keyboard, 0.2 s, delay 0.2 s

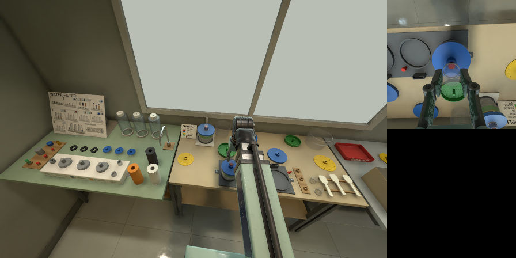R 202 640 475, 0 100 0, -99 0 12, 33. Base. Camera 801, 0 67 74, 100 0 0

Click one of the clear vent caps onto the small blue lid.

> f9 w1 x11
